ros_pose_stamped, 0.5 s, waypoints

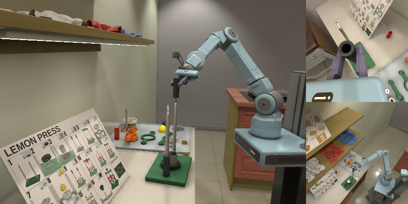R 582 180 350, 60 67 -43, 75 -67 1, 25. Base. Camera 733 1178 495, -6 -97 -22, -100 6 1
pose: {position: {x: 0.5824, y: 0.1797, z: 0.3505}, orientation: {x: -0.770, y: -0.347, z: -0.489, w: 0.217}}
gripper: {position: 0.0250}
base: {forward: 0.0000, left: 0.0000, turn_left: 0.000}

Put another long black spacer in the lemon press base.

pose: {position: {x: 0.5826, y: 0.1792, z: 0.3373}, orientation: {x: -0.770, y: -0.346, z: -0.489, w: 0.217}}
gripper: {position: 0.0185}
